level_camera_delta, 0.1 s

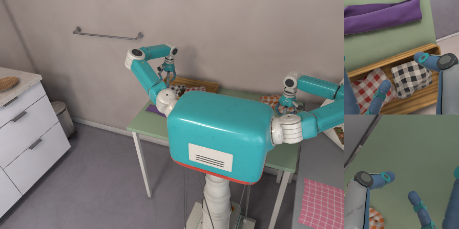R 515 918 1080, 0 100 0, -88 0 47, 31, tips 0 -22 123, 96 0 108, 0 22 123, -96 0 108. L -114 887 1480, -22 98 1, -97 -22 -7, 50, tips 0 32 123, 96 0 108, 0 -32 123, -96 0 108. Base. Camera 1095, -6 62 78, 100 9 0

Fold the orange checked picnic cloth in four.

R505504518500515500499i499500500m500501500r501500500 L514493487499492489501t500500500i500500500m500500500r500500500 B500500500
